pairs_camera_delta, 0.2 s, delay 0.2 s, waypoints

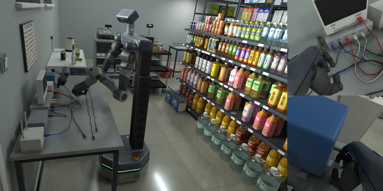R -806 -74 1926, -43 88 22, -30 -37 88, 3, tips 16 34 106, 18 59 107, 7 45 63, -10 42 56, -22 42 51. L -460 0 1489, -19 74 65, 95 -3 32, 9, tips 18 -30 106, 18 -64 108, 6 -44 74, -10 -40 66, -21 -40 59. Base. Camera 752, 10 -92 -37

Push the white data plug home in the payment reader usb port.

R: position x=-10 y=-1 z=-5 rotation rx=-0.1 ry=+0.5 rz=+0.4 grip=-3 thumb thumb_x=+5 thumb_y=+23 thumb_z=-15 index index_x=+5 index_y=-23 index_z=-16 middle middle_x=+0 middle_y=+0 middle_z=+0 ring ring_x=+0 ring_y=+2 ring_z=-1 little little_x=+1 little_y=-1 little_z=+0 | L: position x=-1 y=+0 z=+0 rotation rx=-0.1 ry=-0.2 rz=-0.1 grip=+1 thumb thumb_x=+0 thumb_y=+1 thumb_z=+0 index index_x=+0 index_y=+0 index_z=+0 middle middle_x=+0 middle_y=+0 middle_z=+0 ring ring_x=+0 ring_y=+0 ring_z=+0 little little_x=-1 little_y=+0 little_z=-1 | base forward=+0 left=+0 turn_left=+0.0
